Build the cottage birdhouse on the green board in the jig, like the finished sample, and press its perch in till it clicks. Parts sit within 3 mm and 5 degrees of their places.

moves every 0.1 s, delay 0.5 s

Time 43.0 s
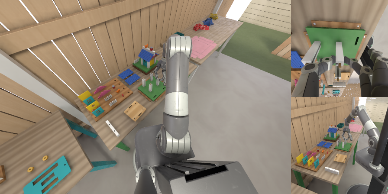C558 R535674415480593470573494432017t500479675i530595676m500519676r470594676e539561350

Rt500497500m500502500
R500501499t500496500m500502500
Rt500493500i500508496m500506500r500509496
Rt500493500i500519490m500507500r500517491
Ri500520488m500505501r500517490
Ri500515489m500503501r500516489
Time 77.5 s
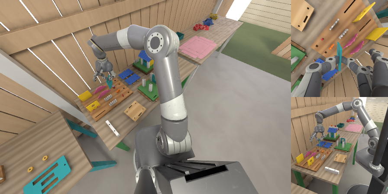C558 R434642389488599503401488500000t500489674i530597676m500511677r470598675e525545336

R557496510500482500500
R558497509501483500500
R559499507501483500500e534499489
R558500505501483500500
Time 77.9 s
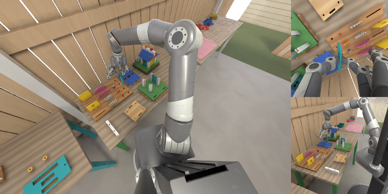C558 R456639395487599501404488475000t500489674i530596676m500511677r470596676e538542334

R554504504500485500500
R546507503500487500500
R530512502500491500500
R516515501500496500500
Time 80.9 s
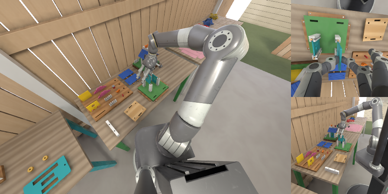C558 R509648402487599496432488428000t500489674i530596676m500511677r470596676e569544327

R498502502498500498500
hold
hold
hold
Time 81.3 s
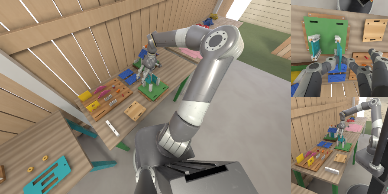C558 R508649403489599493431487428000t500489674i530596676m500511677r470596676e566546330

hold
R499506500
R500514500
R500524500
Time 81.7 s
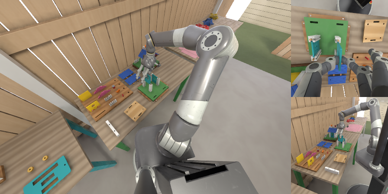C558 R508649403491599491431487429000t500489674i530596676m500511677r470596676e565547332

R500532500
R500536500e505516513
R500534500e505516513
R501527500t500524487i500499500m500459474r500499500e503512510
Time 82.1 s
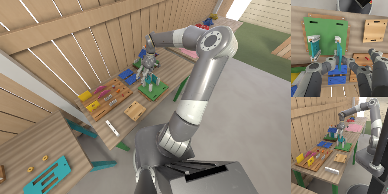C558 R508652403491599491431487429000t500489674i530596676m500511677r470596676e565548333

R500519500e501508507
R500511499e501505504
R500505500
hold
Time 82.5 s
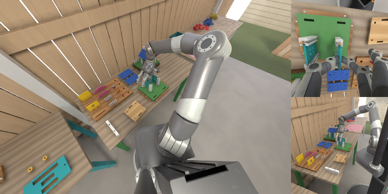C558 R508667403491599491431487429000t500489674i530596676m500511677r470596676e567554339

hold
Rt500513494m500478489
Rt500499500m500499500
Rt500498500m500501500
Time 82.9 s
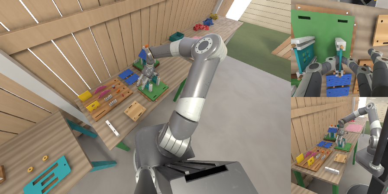C558 R508673403491599491431487429000t500489675i530595676m500511677r470595676e567557341

Rt500497500m500502500
Rt500497500m500503500
Rt500493500i500509496m500506500r500508496
Rt500492500i500519490m500506500r500517491
Rt500494501i500519489r500517490
Rt500496501i500514490r500516489
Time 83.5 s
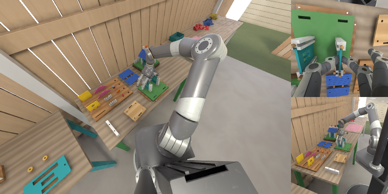C558 R508673403491599491431487429003t500487675i530595676m500513678r470595676e567557341

Ri500510492r500514490
Ri500510492r500511492
R500499500
R500496500r500502498
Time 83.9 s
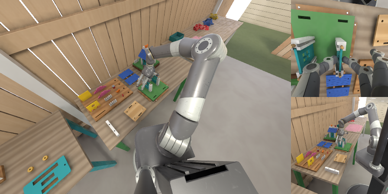C558 R508673403491599491431487429016t500480675i530608670m500519677r470607670e567557341

R500492500i500501499r500501499
R500483500r500503497
R500473500
R500472499i500502498
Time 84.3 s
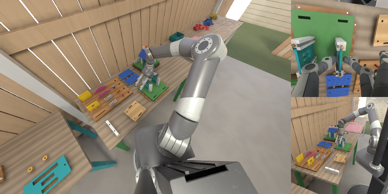C558 R508673403491599491431487429019t500478676i530620661m500520678r470622659e567557341

R500479500
R500488500
hold
R500499500
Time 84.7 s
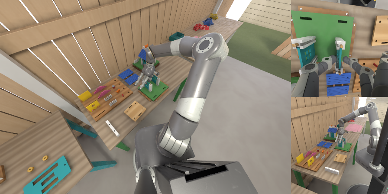C558 R508669403491599491431487429019t500478676i530623658m500520678r470622659e567555339

R500500500
hold
Rt500496502i500501499m500504502r500502499
Rt500479506i500493505m500520506r500494505
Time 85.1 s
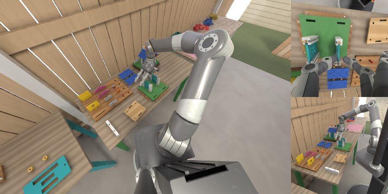C558 R508659403491599491431488429019t500478676i530623659m500520678r470622659e566550335

Rt500460507i500483512m500542506r500485511
Rt500443501i500475515m500553502r500476516
Rt500450495i500483509m500544496r500477513
Rt500467493i500493503m500531493r500482509
Rt500481494i500501498
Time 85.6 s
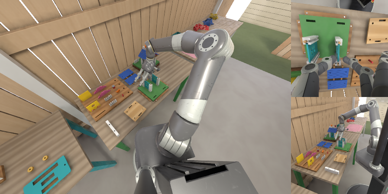C558 R508659403491599491431487429021t500477676i530622659m500521678r470623659e566550336

Rt500489497r500495502
Rt500494498i500506496
R497498499500501500500t500507499i500493497m500492499r500491500
R493493496501503499500t500512500i500490497m500488500r500488500
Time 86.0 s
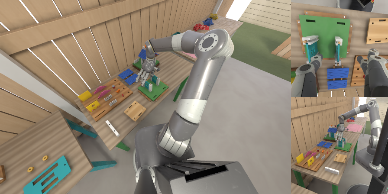C558 R508659403491599491431487429125t500426682i530594678m500574683r470601674e566550336

R482490491501507499500t500510499m500489500r500489500
R468490484501512498500t500509499i500495498m500489500r500489500
R457493479501516498500t500508499i500490499m500489499r500489499e478487494
R451495476502518498500t500507500i500489500m500489500r500489500e475488495
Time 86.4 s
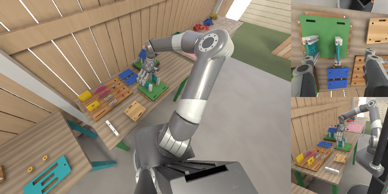C558 R508659403491599491431487429153t500407676i530589681m500590678r470591678e566550336

R450496475502519498500t500507500i500489500m500488500r500489500
R449498474502520499500t500507500i500488500m500487500r500488500
R448499474502520499500t500508500i500488500m500488500r500488500
R449500474502519499500t500508500i500488500m500488500r500488500
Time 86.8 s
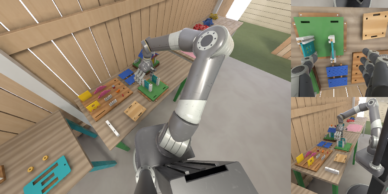C558 R500656399492599493423489437133t500420676i530578678m500576678r470576678e561546333

R449501475502519500500t500509500i500488500m500488500r500488500
R449501475502520500500t500510500i500488500m500488500r500488500
R449501475502520500500t500511500i500488500m500488500r500488500e467500498
R449502474503520501500t500511500i500488500m500488500r500488500e466502498
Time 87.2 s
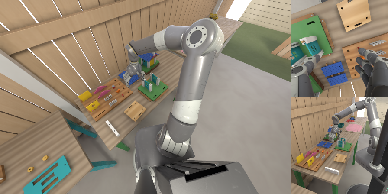C558 R478654388494600498408494462109t500428676i530564678m500560678r470562678e548541331

R450503474503520501500t500511500i500488500m500488500r500488500e464504497
R450503474503519501500t500511500i500488500m500488500r500488500
R449505474503519501500t500511500i500488500m500488500r500488500
R449505475503520502500t500512500i500488500m500495500r500489500
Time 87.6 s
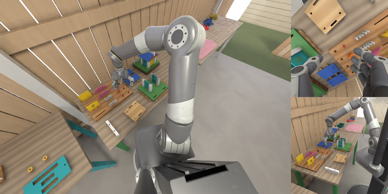C558 R455655377496600503401496491085t500438676i530549678m500546678r470547678e532539329

R449506475503519502500t500512500i500494500m500495500r500495500
R449507475503519502500t500513500i500495500m500497500r500496500
R451509475503519502500t500513500m500497500
R453511476503518502500t500506500i500499500m500499500r500499500e461519492
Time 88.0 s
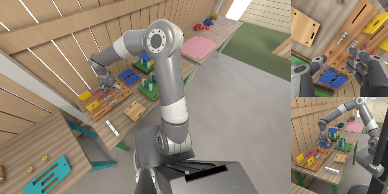C558 R430656364497600509403495524055t500452676i530532678m500529678r470531678e511541327

R461512480503515502500t500507498i500495499m500495499r500496499
R474514487502510502500t500504500i500499500m500499500r500500499
R486513493501505502500t500508498i500497499m500497499r500497499
R495510498t500515495i500494498m500494498r500494498
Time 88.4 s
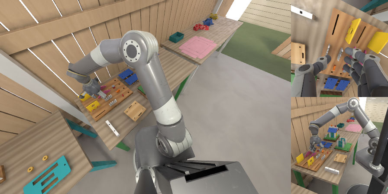C558 R408659353499599513415492552035t500466676i530524678m500523678r470523678e492548323

R500507500t500502500i500502500m500502500r500501500
R501505500i500503501r500503501
R501503500
Rm500502501
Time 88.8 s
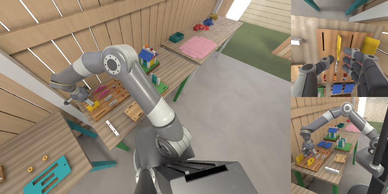C558 R393665345500599517427489567024t500473676i530521678m500521678r470521677e481555321

hold
hold
R501508499t500504500i500495500m500495500r500496500
R501516499
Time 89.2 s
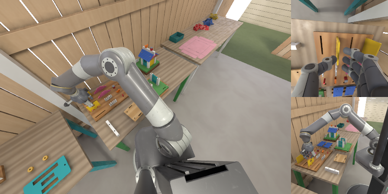C558 R392668345500599517427488568020t500478675i530521678m500521677r470521677e480556321

R500517500t500504500i500495500m500495500r500495500
R500514500t500504500i500495500m500495500r500495500
R501508500t500504500i500495500m500495500r500496500
R501502500t500504500i500495500m500495500r500495500
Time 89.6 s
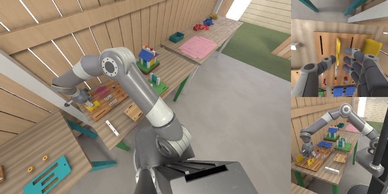C558 R392670345500599517427488568021t500477676i530521678m500521678r470521678e480556322

Rt500504500i500495500m500495500r500495500
Rt500504500i500495500m500495500r500495500
R500498500t500499500i500495500m500495500r500495500
R500492500t500505498i500497499m500497499r500498499
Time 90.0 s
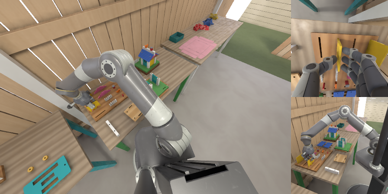C558 R392676344500599517427488568011t500481675i530515678m500516678r470516678e478559322

R502485500t500516493i500492496m500493496r500493497
R510478501t500527486i500488493m500489494r500489494
R522473502t500528485i500486493m500487494r500487494
R539471505i500485493m500486493r500486493e535470497
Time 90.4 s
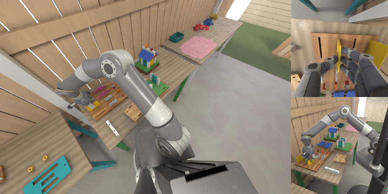C558 R392675345499599517427488568004t500484676i530510679m500510679r470511678e478559322

R553473508500500499500e543467495
R560477511e546467490
R561480512500501499500m500486494e546469486
R561482513e544472483
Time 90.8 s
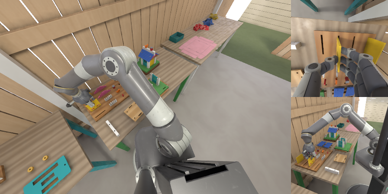C558 R397667345499599517427488568000t500486675i530509678m500510678r470510678e484552321

R562483515500500498500e541475480
R562484517e538478477
R561486519500501499500e535482474
R561486521501501499500e530485473
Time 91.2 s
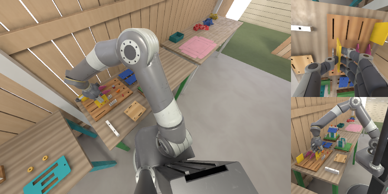C558 R422656350499598518428487568000t500486675i530509678m500509677r470510677e504537316

R560487523e525487473
R559488525
R559488527500500498500
R558489529
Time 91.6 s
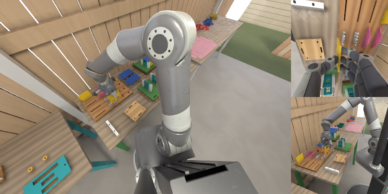C558 R449649357500598519428487568000t500486675i530509678m500509678r470510677e522527306

R557490531
R555490533501501499500
R554491535
R554493537
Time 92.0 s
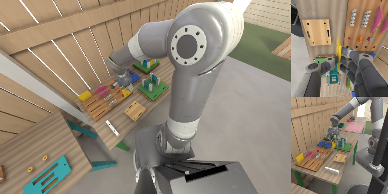C558 R475643368501598520427487568000t500486675i530509678m500509678r470510677e531522294

R552495539
R548498538501500498500
R541502534
R528508524501501499500
